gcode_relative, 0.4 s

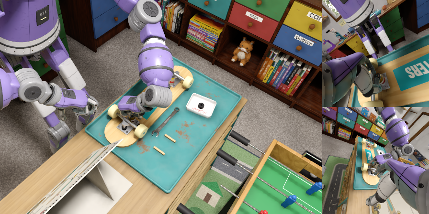R 334 -148 176, 0 0 -100, 50 87 -1, 74, tips 14 2 124, 24 91 126, 7 92 125, -10 40 66. L 423 17 63, 0 0 -100, 98 21 0, 7, tips 19 -31 106, 18 -60 108, 7 -45 63, -11 -43 56. Base. Camera 827 -477 967, -30 53 -79, 80 59 9

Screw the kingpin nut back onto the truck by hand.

T1 G91 G1 X0.0 Y0.0 Z0.0 A0.0 B0.0 C0.0 S74.9
T2 G91 G1 X2.9 Y1.0 Z-0.4 A0.1 B-0.5 C48.4 S7.5
T2 M100 (thumb) 0.2 -1.2 -0.1
T2 M100 (index) 0.9 -1.8 0.1
T2 M100 (middle) 0.0 1.4 9.7
T2 M100 (ring) 1.1 2.0 8.7
